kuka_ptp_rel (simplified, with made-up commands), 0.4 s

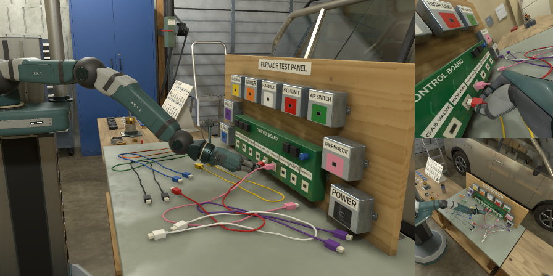R joints -57 80 50 -22 83, 497 740 52, -10 94 -33, 99 8 -10, 4, tips 14 34 124, 15 61 126, 7 45 63. Torso joints 658. Base. Camera 1435 280 395, -92 30 -24, 31 95 0

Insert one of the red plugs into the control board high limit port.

PTP_REL {A1 -0.06, A2 0.48, A3 -0.87, A4 0.40, A5 0.02}
GRIP(0.0)
